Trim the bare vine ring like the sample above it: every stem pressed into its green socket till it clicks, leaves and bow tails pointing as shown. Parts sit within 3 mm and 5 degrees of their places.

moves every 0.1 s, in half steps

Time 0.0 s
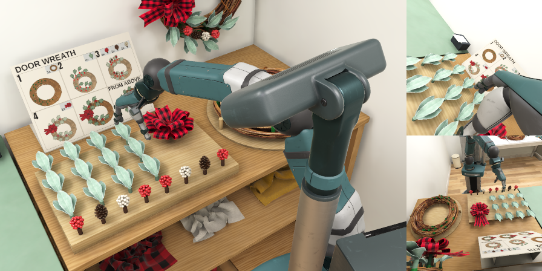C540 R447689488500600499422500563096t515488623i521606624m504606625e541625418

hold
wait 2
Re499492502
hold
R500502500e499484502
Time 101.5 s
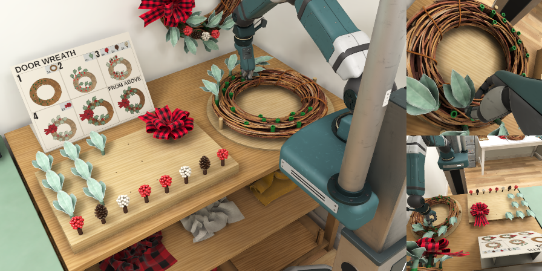C540 R532717606485580559519560423001t516541624i517570608m506543574e561609529

R497508498500524500500
R495514496500542500500
R496514499498530499500
R498510499
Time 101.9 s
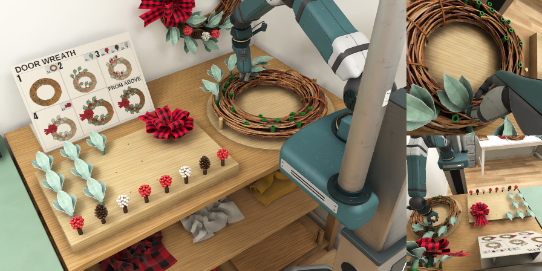C540 R532719606497580560504560420001t516541624i517570608m506543574e560611530

R500510500500502500500
R500514500
R500518500t500504498
R500524500
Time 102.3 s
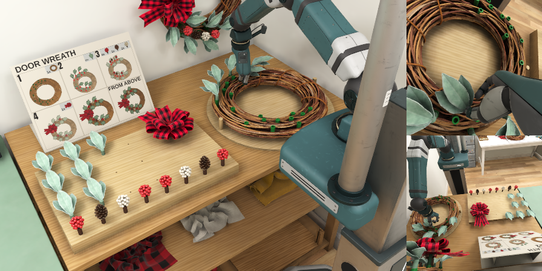C540 R532721606498580560503560420002t515540624i517570608m506543574e560613530

R502528501t502505497
R502534501
hold
R505530504
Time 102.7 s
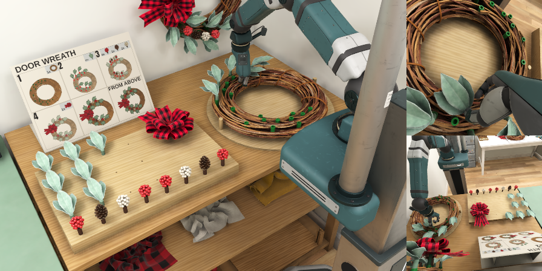C540 R532722605497579561502561421006t515536623i517570608m506543574e559613530

hold
hold
R502508504t501492502i500499499
R502490504t501475501i501495498m500500499
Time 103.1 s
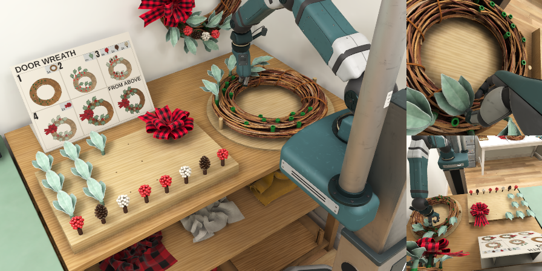C540 R532722605498579561503561421006t514535623i517570608m506543574e559613530

R498476503t501475501m500500498
R496464499t501482500m500500497
R492462497t500495498i500498499
R492464497t500493496i500501501m500500502
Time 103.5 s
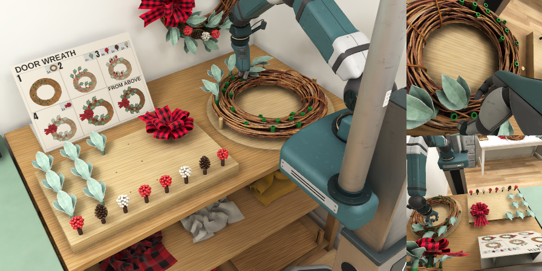C540 R531715605498580560503560420027t515513623i518566606m506544572e560610529

R496460499t500500490
R498458499t501507484
R497460498500502500500t501510487
R493466493500506500500t501509492
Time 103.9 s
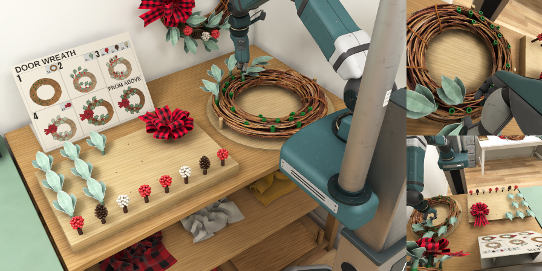C540 R530707605498580560502560420022t516518609i518567607m506543574e560605526

R484476481500514500500t501507497
R476486468500522500500t500504499
R473494463500526500500t500504500
R471498462500526500500t500502500i500499500
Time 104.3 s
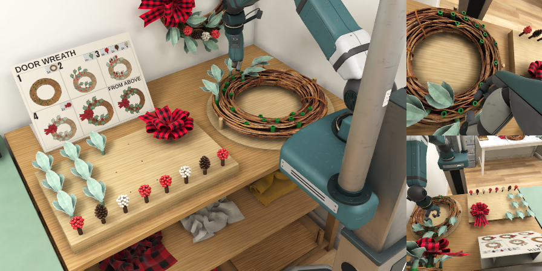C540 R526703599507580560490560421016t517524606i518567607m506543574e558601523

R467500457500530500500t500508498i501491497m500500498
R462500450500536500500t500502500i499500500m499500500
R448500432500548500500i499502501m500500501
R435500416498558499500i499505502m500500501
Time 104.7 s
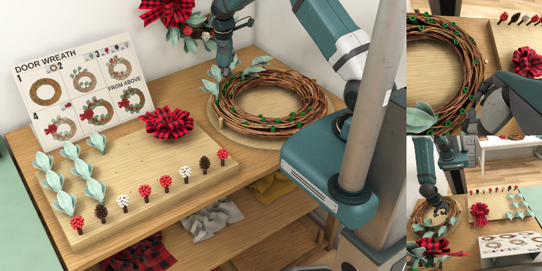C540 R519703589521580557472560425010t517529606i518563606m506543574e553598517

R428498408498566499500
R426500404500570500500
R428500406500570500500
R428500406500570500500
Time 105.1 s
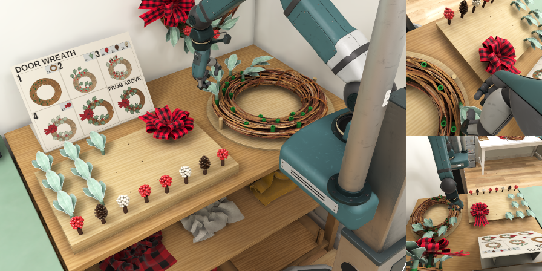C540 R503703566548580536436560452013t517527606i517567608m506543574e545596509

R426500404500570500500
R429500407500570500500
R429500407500572500500
R430500405500572500500
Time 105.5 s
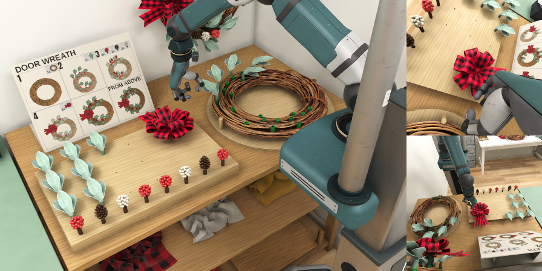C540 R487703543560580506421560491013t517527606i517567608m506543574e537596501

R430500405500570500500
R434500407500570500500
R434500407502570501500
R433500405502572501500
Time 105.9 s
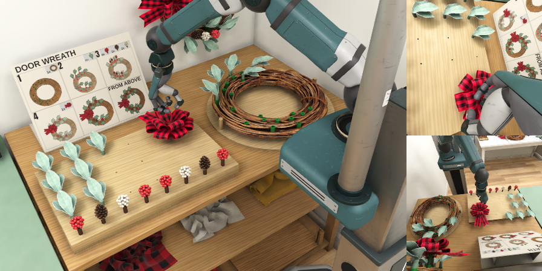C540 R471703521555580475427560533013t517527606i517567608m506543574e531596492

R436500404500572500500
R436500404500570500500
R436500404500570500500
R436500404500572500500
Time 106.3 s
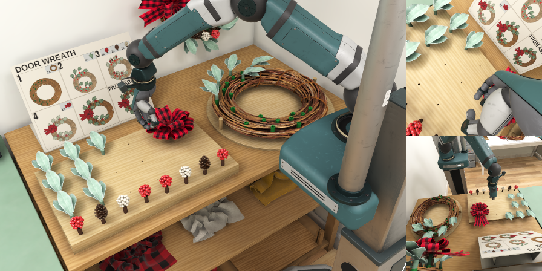C540 R456703499535580450455561565013t517527606i517567608m506543574e526598482

R436500404502570501500
R437498403502570501500
R438500401500572500500
R438500401500572500500
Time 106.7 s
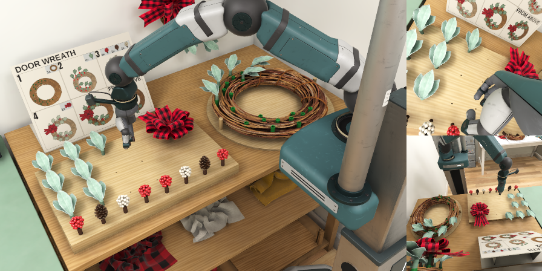C540 R443703480509580440489560579013t517527606i517567608m506543574e521601472

R442504406502566501500
R446514414500560503500
R459538433500546500500
R471560454500532500500
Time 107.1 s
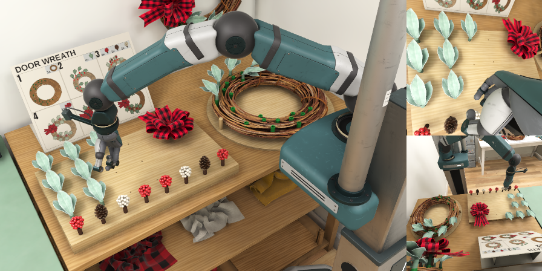C540 R429707459479580444529560574013t517527606i517567608m506543574e515610462

R485560477499518502500
R496546492
R501522498
R502506501500500500500
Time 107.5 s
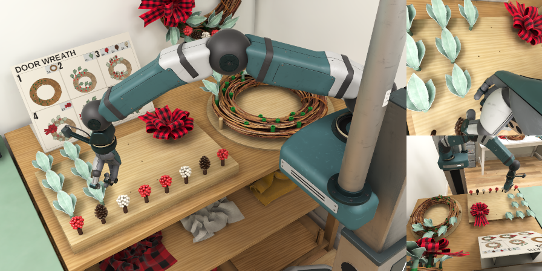C540 R426717455474580446535560572013t517527606i517567608m506543574e512617460

hold
R500500500
R500500500t501502505
Rt501515505
Rt501516504
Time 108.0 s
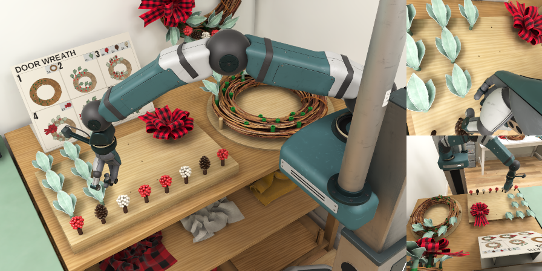C540 R426717455474580446535560572006t518534611i517567608m506543574e512617460

Rt500512503
Rt500504503
Rt500500504
Rt500499504
Rt499498504
hold
Rt499497503
Rt499497503
hold
Rt500498502
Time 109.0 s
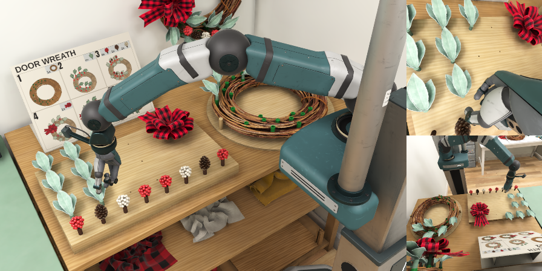C540 R426717456474580446535560572003t516537621i517567608m506543574e512617460

R500504500t500498502
R500524500t500498502
R500544500t499498502
R502552501t499498501
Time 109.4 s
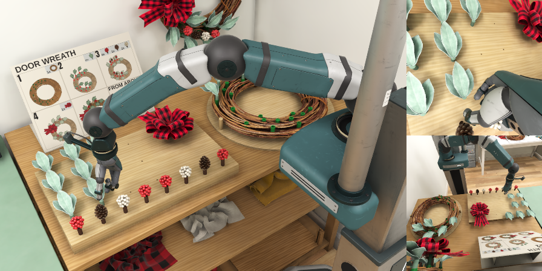C540 R426723455474580446535560572006t516534623i517567608m506543574e511620460

R502550501t499498501
R496536502500502503500t500498501
R490520503
R484506501500500500500
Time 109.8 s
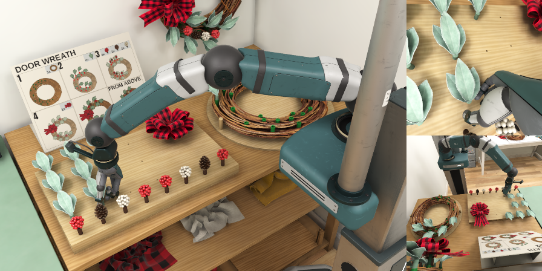C540 R425730456473580446535560572008t515532624i517567608m506543574e509626460

R483502500t500499500
hold
R497500500
hold
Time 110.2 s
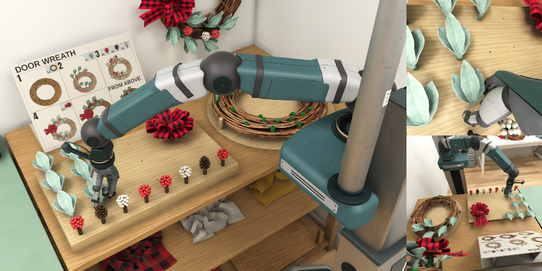C540 R423730456474580446535560572009t515531624i517567608m506543574e509630460

hold
Rt500483500
Rt500499500
Rt502520497
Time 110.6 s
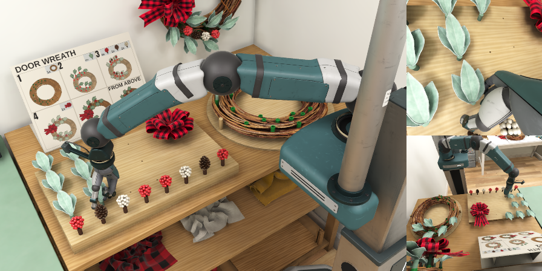C540 R423730456474580446535560572015t515525624i517567608m506543574e509630460

Rt502526496
Rt502521496
hold
Rt502510495
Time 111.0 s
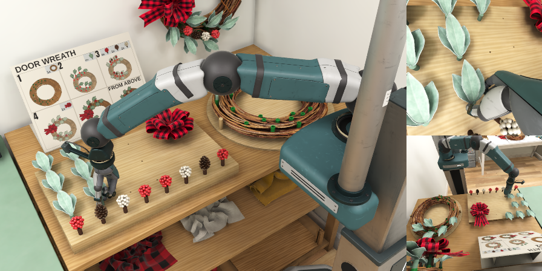C540 R423730456473580446535560572000t517546622i517568608m506543574e509630460

Rt501509496
Rt502508496
Rt502508496
R500500503
hold
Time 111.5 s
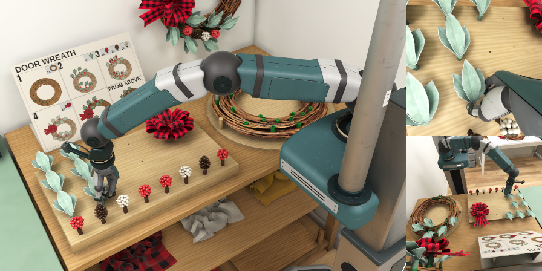C540 R423730456474580446535560572000t517547621i517568608m506543574e509630460

hold
R500492500
R498482499
R498470499
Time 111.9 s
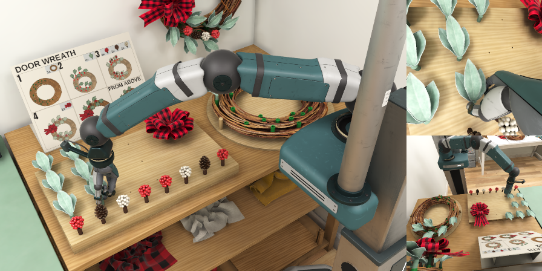C540 R423728456474580446535560572000t517548621i517570608m506543574e509629460

R500460500
R500458500t500504499
R500458497t502507496
R501442498t501506497
